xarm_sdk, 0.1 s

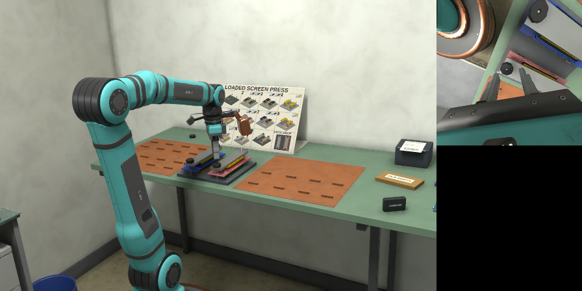R 461 -123 110, 0 0 -100, 93 36 0, 42. Base. Camera -1101 -532 683, 92 23 -32, 22 -97 -7
arm.set_servo_cartesian([461.5, -123.1, 110.3, -179.8, 0.0, 111.0])
arm.set_gripper_position(323)
base.move(0.0, 0.0, 0.0)

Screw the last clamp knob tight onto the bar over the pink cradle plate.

arm.set_servo_cartesian([502.4, -104.3, 126.6, -179.8, -0.1, 119.9])
base.move(-0.1, 0.0, 0.0)
